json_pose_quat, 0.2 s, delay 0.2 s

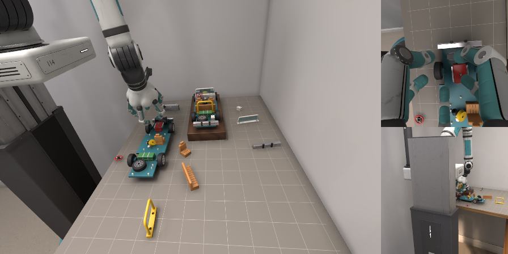R 379 33 97, -4 41 -91, 43 -82 -39, 56, tips 0 -36 147, 34 -12 146, 21 29 146, -21 30 146, -34 -11 146. Base. Camera 571 -560 406, -6 84 -55, 99 0 -11
{"arm": {"position": [0.379, 0.033, 0.097], "rotation": [0.209, -0.953, -0.218, -0.027], "gripper": 0.056, "thumb": [0.000, -0.036, 0.147], "index": [0.034, -0.012, 0.146], "middle": [0.021, 0.029, 0.146], "ring": [-0.021, 0.030, 0.146], "little": [-0.034, -0.011, 0.146]}, "base": [0.000, 0.000, 0.000]}

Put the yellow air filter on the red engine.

{"arm": {"position": [0.375, -0.016, 0.094], "rotation": [0.149, -0.881, -0.448, -0.034], "middle": [0.022, 0.029, 0.146], "ring": [-0.022, 0.030, 0.146], "little": [-0.035, -0.011, 0.146]}}
